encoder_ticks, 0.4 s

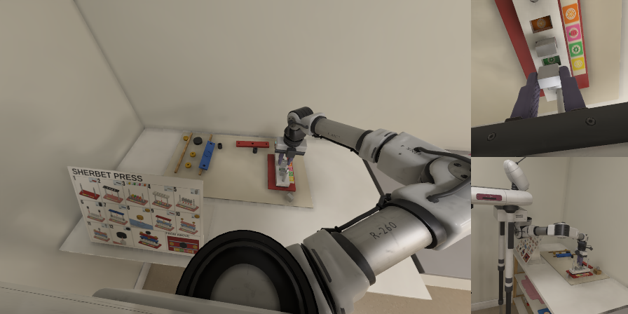R joints 68 105 -105 106 -79 71 35, 707 -146 911, 0 0 -100, -1 -100 0, 26. Torso joints 675. Base. Head 7 50. Camera 247 9 1462, 64 8 -77, 12 -99 0
2820,3247,851,3254,1153,2860,2446,26,675,0,0,2048,2127,2616

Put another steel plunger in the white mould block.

2817,3232,833,3250,1135,2847,2430,0,675,0,0,2048,2127,2616
